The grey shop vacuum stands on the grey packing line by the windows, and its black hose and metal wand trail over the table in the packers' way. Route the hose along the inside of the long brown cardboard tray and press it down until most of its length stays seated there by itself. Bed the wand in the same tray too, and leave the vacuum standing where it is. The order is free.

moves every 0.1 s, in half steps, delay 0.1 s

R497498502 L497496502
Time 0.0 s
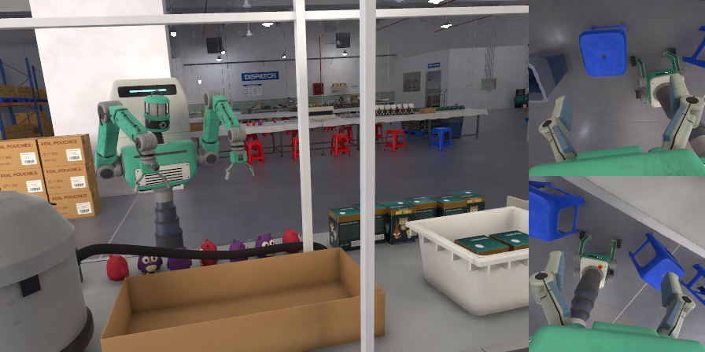C513 R371596634500600500409500459116e315508689 L465599686500600500409500459116e432501751

B500500502
B500500508
R498496501 B500500516
B499500523
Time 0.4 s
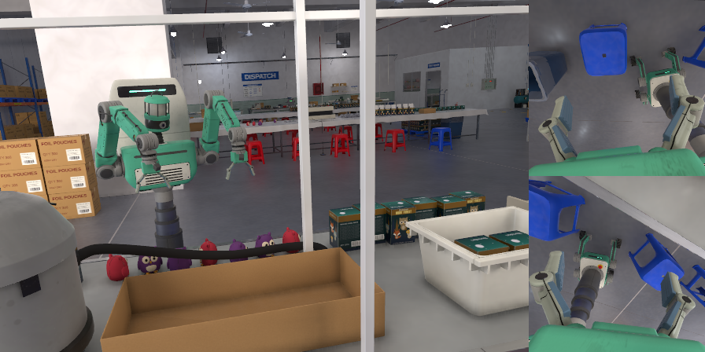C513 R373596634500600500410500457116e316508688 L466599688500600500410500457116e432501752

B499500531
B499501538
B500501545
B499500551
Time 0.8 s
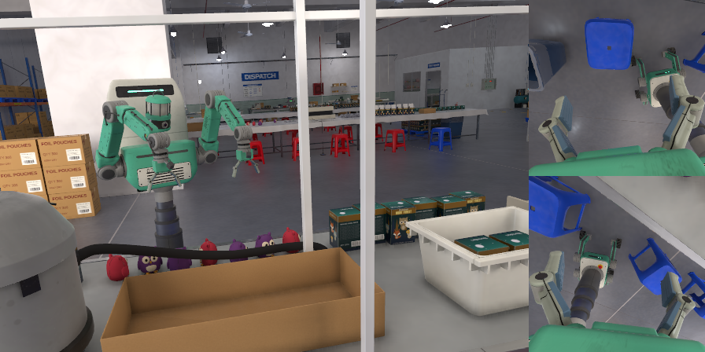C513 R386596638500600500415500448116e323508686 L473599701500600500415500448116e432501761

B499500557
B499501563
B499501568
L500498500 B498500572
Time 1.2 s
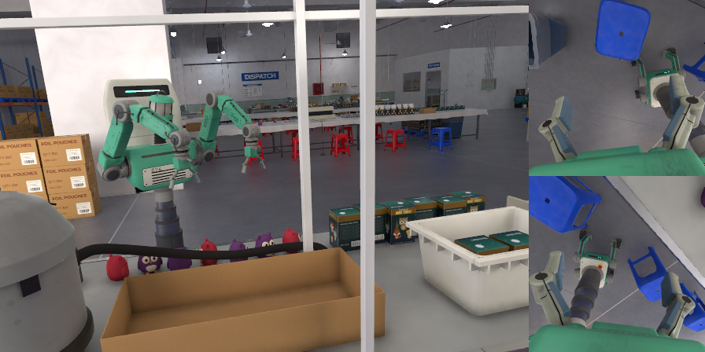C513 R408596649500600500425500433116e336508684 L482599726500600500425500433116e431501777

B498500575
B499501578
B499501580
B499501581
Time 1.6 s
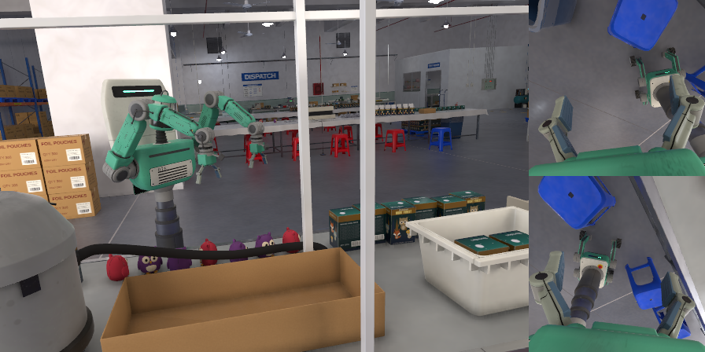C513 R433596668500600500443500418116e354508686 L487599760500600500443500418116e426501797

B498501582
B498501582
B498500581
B499500579
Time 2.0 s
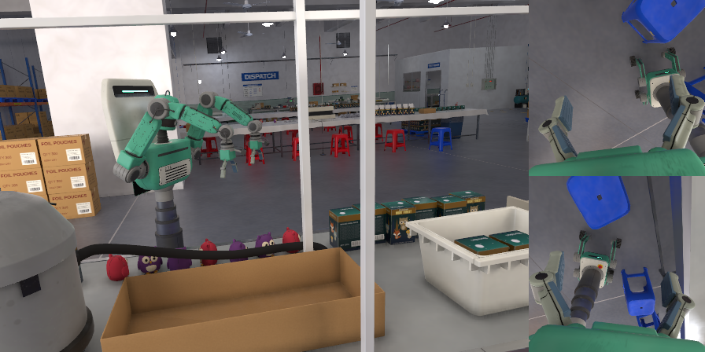C513 R454596694500600500465500406116e373508692 L483599797500600500465500406116e414501817

B499500577
B499501574
B498501570
B498501566
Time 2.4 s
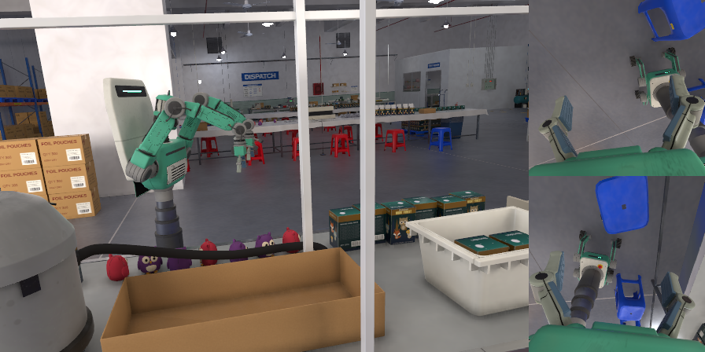C513 R466596722500600500488500401116e389508701 L471599829500600500488500401116e399501833

B499500560
B500500555
B499500549
B499501542
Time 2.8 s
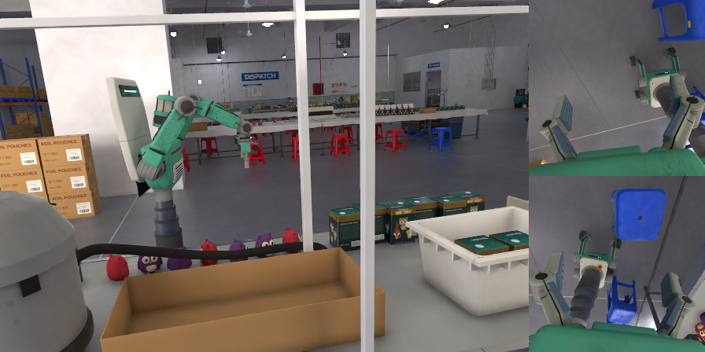C513 R472596746500600500506500400116e399508711 L457599852500600500506500400116e385501843

B499501535
B500500528
B500500520
B500500512
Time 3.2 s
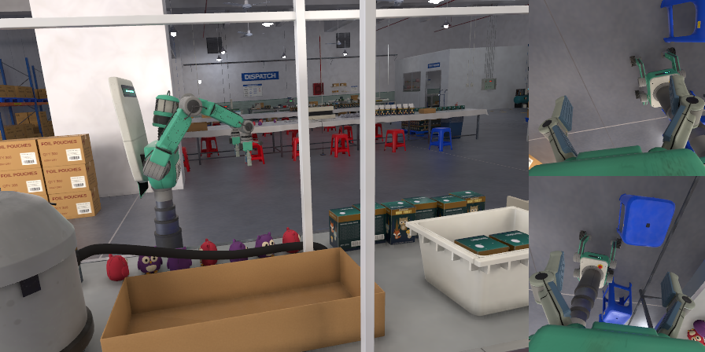C513 R472596759500600500516500401116e405508718 L447599863500600500516500401116e376501847

B500499505
B500495501
B500487500
B501477500
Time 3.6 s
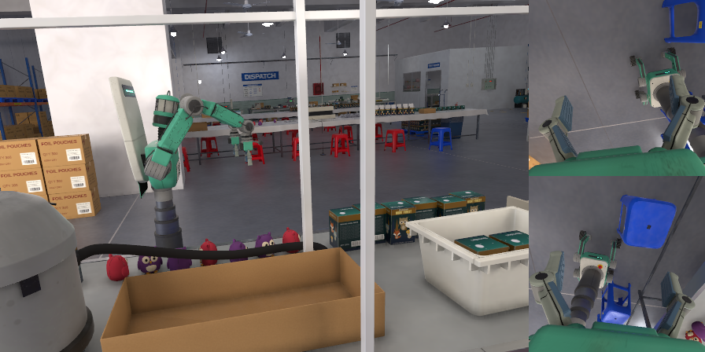C513 R473596760500600500518500402116e406508719 L446599864500600499518499402116e374501847

B502467500
B502458500
B502451500
B502445500
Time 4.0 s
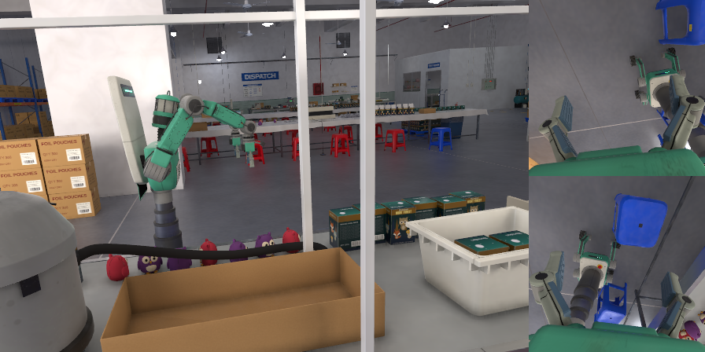C513 R476596745500600500518500402116e409508705 L449599848500600500518500402116e377501833

B503441500
B503437500
B503434500
B503433500
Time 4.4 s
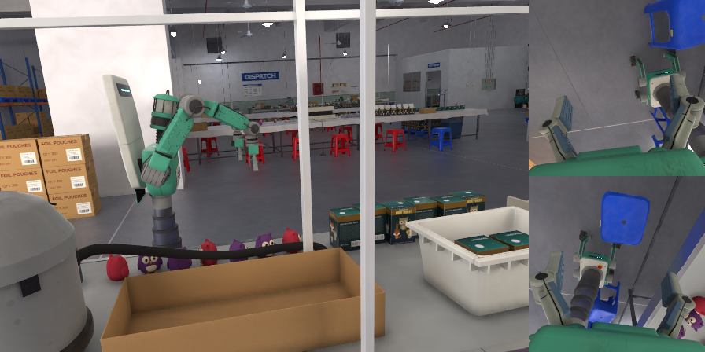C513 R482596718500600500518500402116e415508679 L455599821500600500518500402116e383501808

B504433500
B503435500
B503438500
B503442500
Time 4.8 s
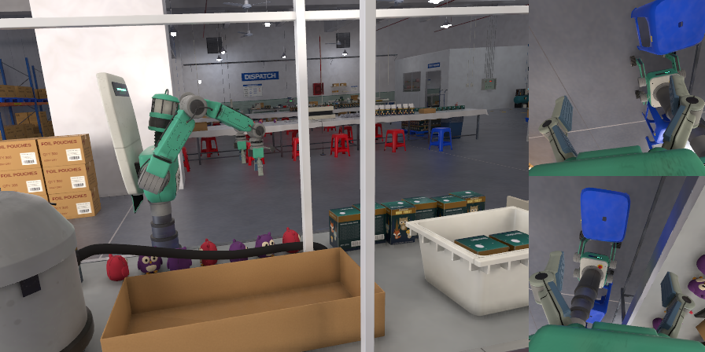C513 R489596689500600500518500402116e421508651 L462599792500600500518500402116e389501780

B503448500
B502455500
B501463500
B501471500
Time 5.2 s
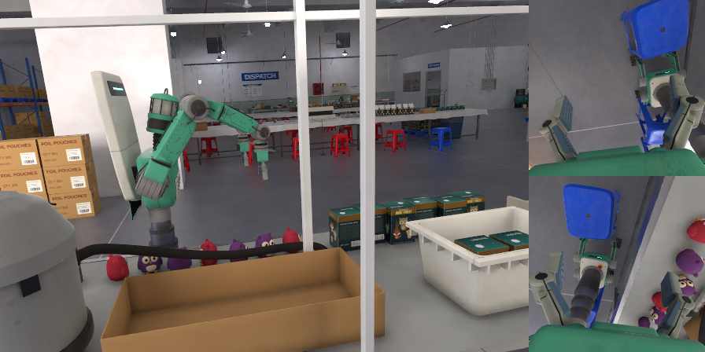C513 R494596667500600500518501402116e427508629 L467599770500600500518500402116e395501757

B501480500
B501489500
hold
hold
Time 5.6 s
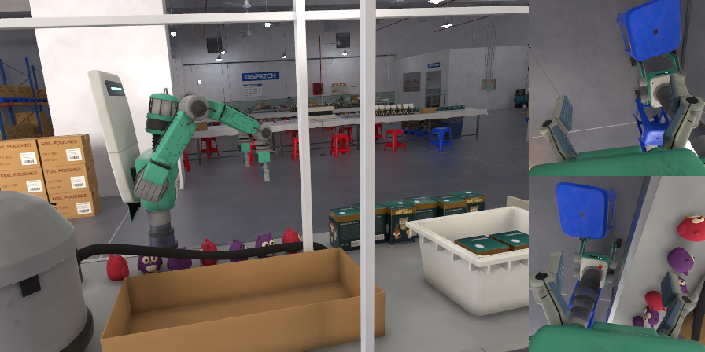C513 R496596660500600500518500402116e429508620 L469599763500600500518500402116e397501748

hold
hold
hold
hold
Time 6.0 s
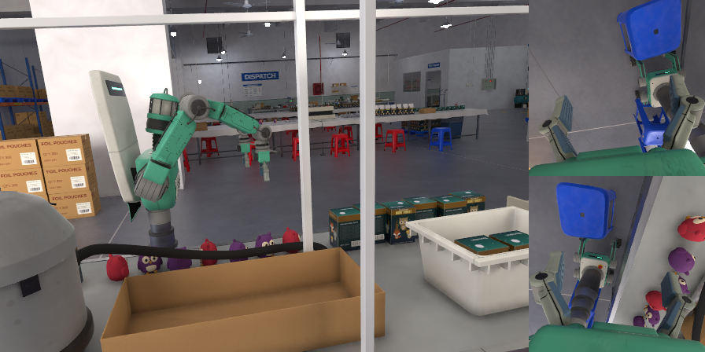C513 R496596661500600500518500402116e429508620 L468599765500600500518500402116e397501748

hold
hold
hold
R498500478501498497460
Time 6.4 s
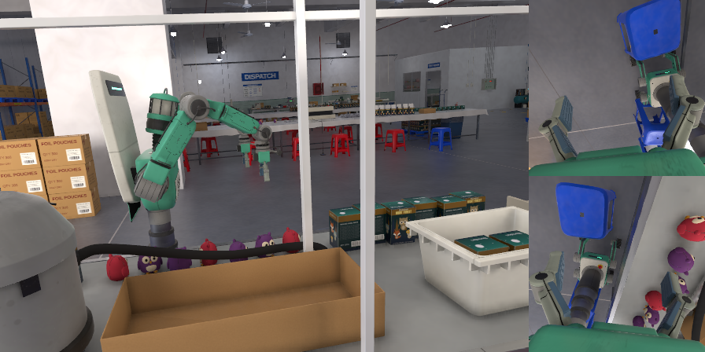C513 R496596660500600500518500402116e429508619 L469599764500600500518500402116e397501748

R497502455502498496460
R496502430501498495460
R499504412502496492500
R499506401501494490460
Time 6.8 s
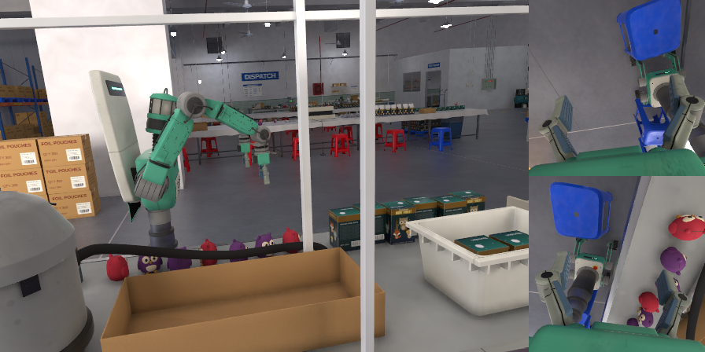C513 R496597650503600501520500402097e427505614 L469599764500600500518500402116e397501748

R496506395501494490470
R498506394501494490500
R498506394503494489500
R498508394503496489500
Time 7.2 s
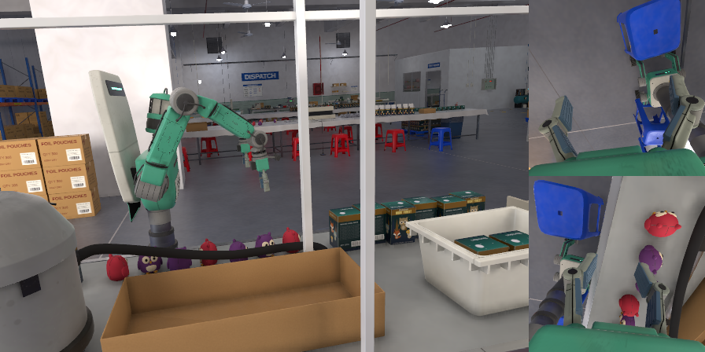C513 R496599627511599503524501403054e423501599 L469599764500600500518500402116e397501748

R498508394501496490500
R499506396501494490500
R497506397501494490500
R497508397501496490500
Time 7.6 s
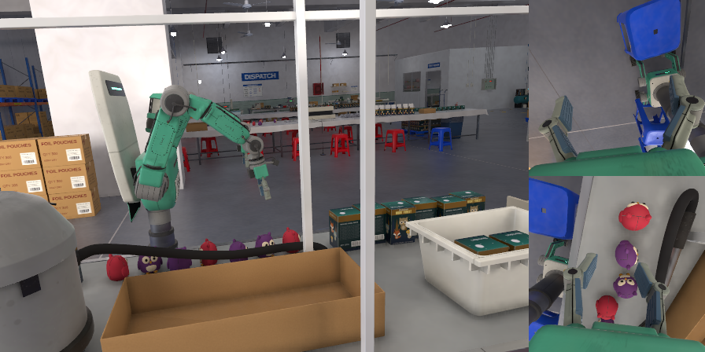C513 R497601604519598506529501404054e419500582 L469599764500600500518500402116e397501748

R498512399501496490500
R503524403500496493500
R507536410500496493500
R513548416500496493500
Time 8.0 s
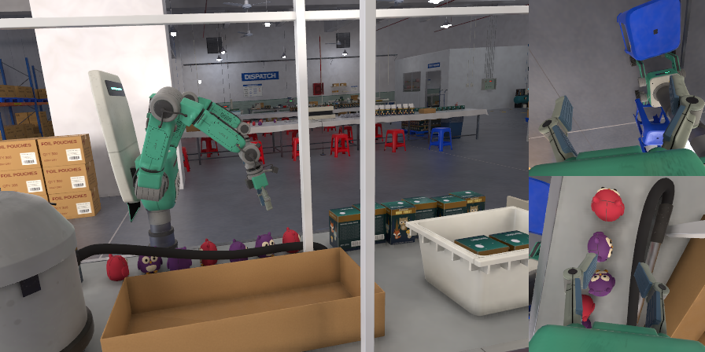C513 R498606582525597509532501405054e416503566 L469599764500600500518500402116e397501748

R513556420500498493500
R513560420501500495500e526548438
R514560422501498495500e525552436
R515554426500498493500e520550444
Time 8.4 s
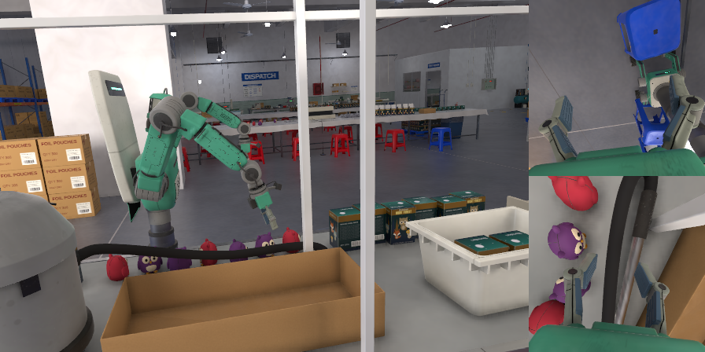C513 R501619564529595511534501406054e420511552 L469599764500600500518500402116e397501748

R513548435e517548453
R508534454500500496500e514538464
R503522470
R502506487
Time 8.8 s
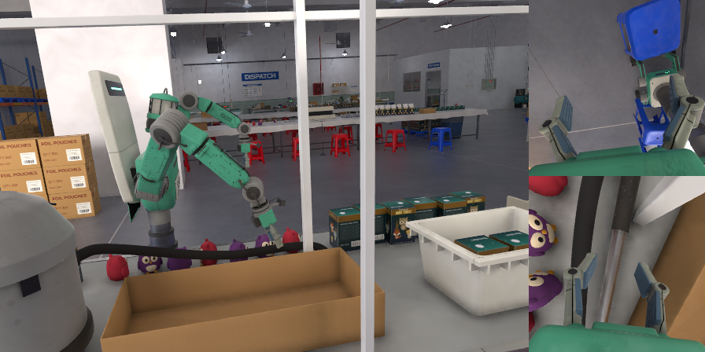C513 R504630551532594512535501406054e423521540 L469599763500600500518500402116e397501748

R499500498
hold
hold
hold
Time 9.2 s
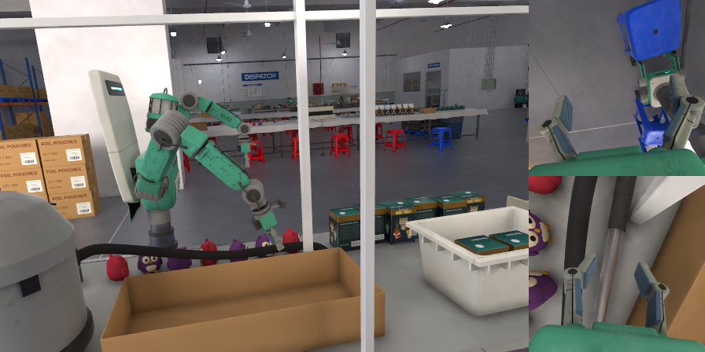C513 R505631550532594512535500406054e424523539 L469599764500600500518500402116e397501748

hold
R497494502
R497490502
R497492502
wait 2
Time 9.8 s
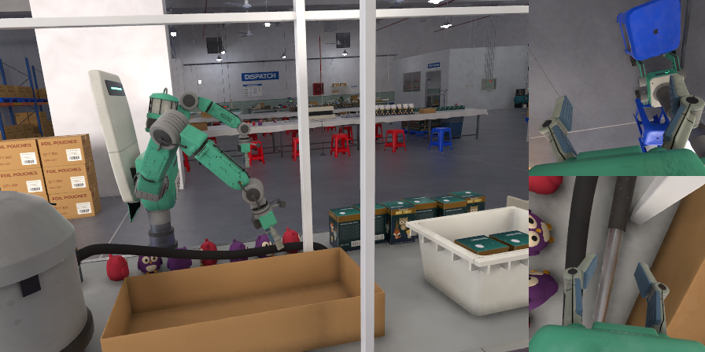C513 R504630550532594512535500406054e423522539 L469599764500600500518500402116e397501748

R502514503500498500496
R510534506
R517552509
R519562509
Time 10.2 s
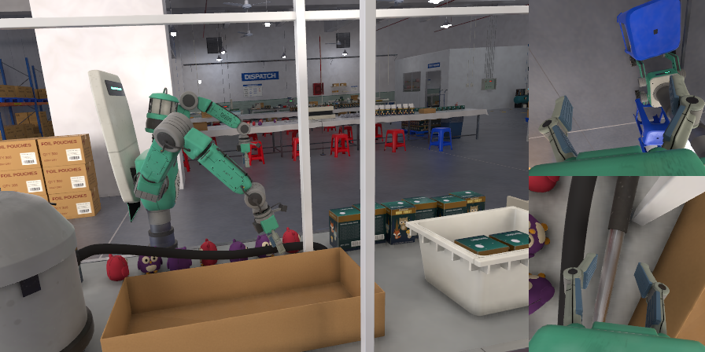C513 R506636550532594512535500407054e426525539 L469599764500600500518500402116e397501748

R519562509
R517554509
R514544508
R510534508
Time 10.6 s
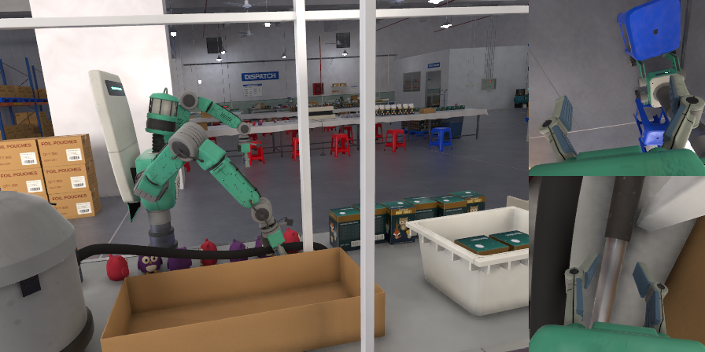C513 R511650552531594512535500406050e437533540 L469599764500600500518500402116e397501748

R509530507499500498500
R510528506
R508526505
R508522505
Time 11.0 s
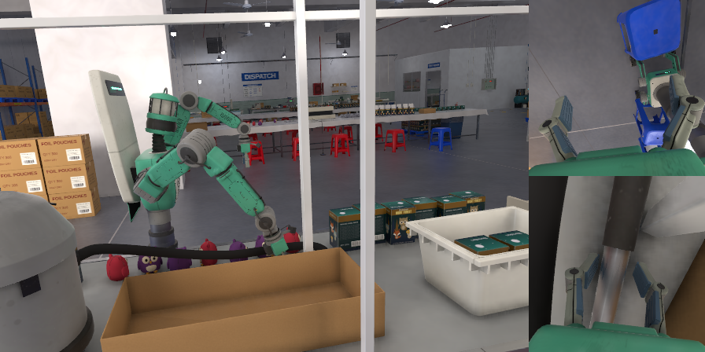C513 R513657553532594512535500406050e443539542 L469599764500600500518500402116e397501748

R504512502
hold
R501504502500500500490
R501504502500500500490
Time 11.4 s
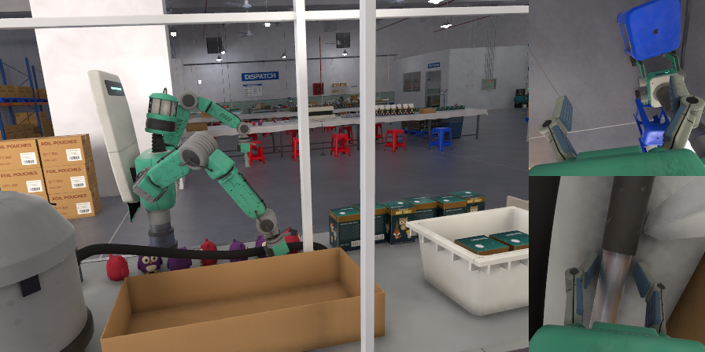C513 R514659554532594512535500407050e444541542 L468599764500600500518500402116e397501748

R501504502499500498490
hold
hold
R501506497500500500460
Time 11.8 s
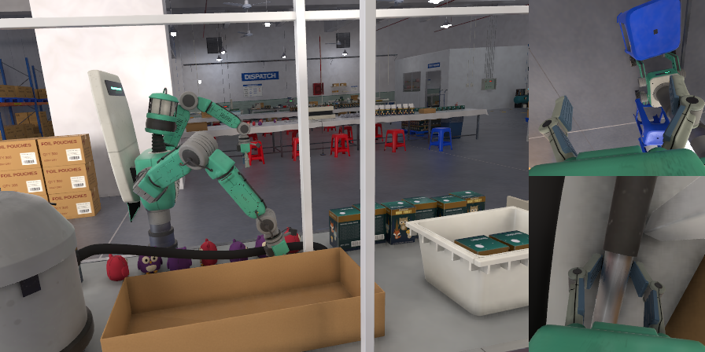C513 R514659554532594512536500407041e444541542 L468599764500600500518500402116e397501748

R501506497500500500490
R499506498499500498490
R499504498499500498490
R499506498500500500490
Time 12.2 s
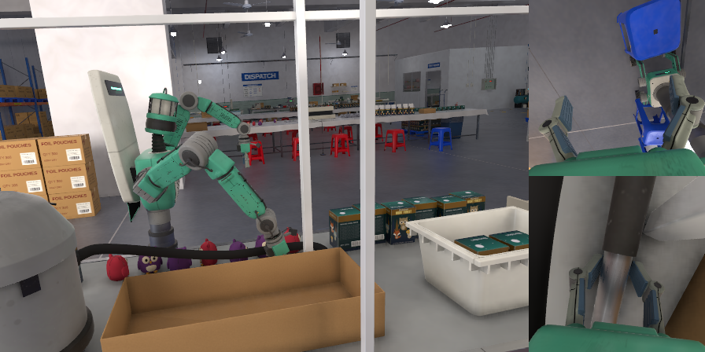C513 R514659554532594512536500407034e444541542 L468599764500600500518500402116e397501748

R499506498500500500467
hold
hold
hold
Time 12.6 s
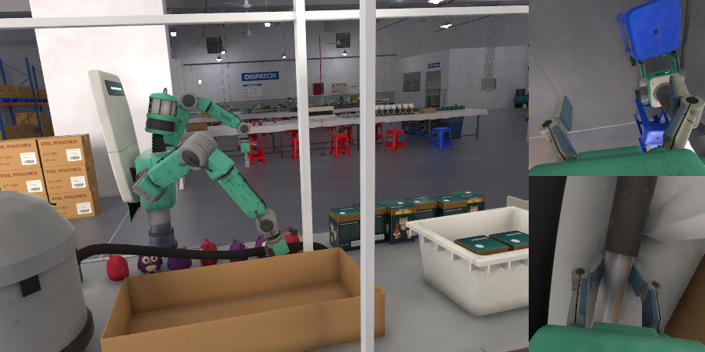C513 R514659554532594512535500407031e444541542 L468599764500600500518500402116e397501748

hold
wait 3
R498482501499500498500
R497456502500500496500
R494418506502500492500
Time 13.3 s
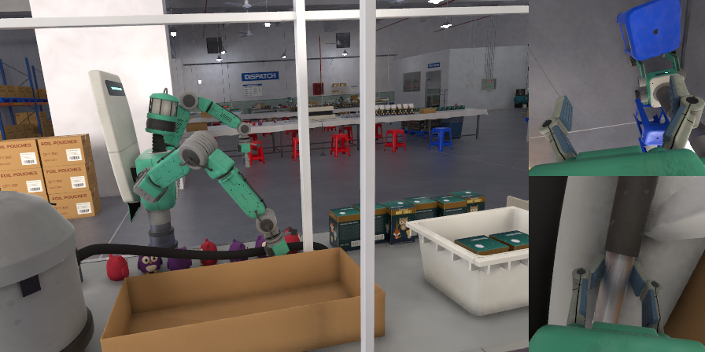C513 R514658554533594512535500406030e444541542 L469599763500600500518500402116e397501748

R489394509504502491500
R484382509505502488500
R484382509505500485500
R482384506506500483500
